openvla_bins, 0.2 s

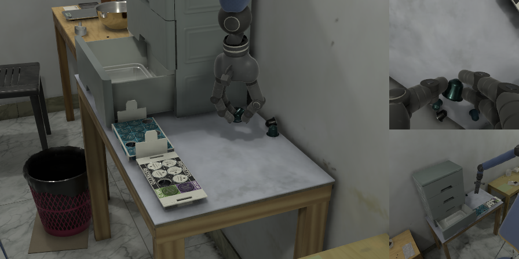R 111 -40 1350, 8 81 58, -89 -21 40, 17, tips 0 -21 176, 15 15 177, -15 23 178. Base. Camera 695, 0 -89 -46

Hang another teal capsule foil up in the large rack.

90 128 128 126 115 120 4 128 128 128 128 128 128 128 127 128 128 128 128
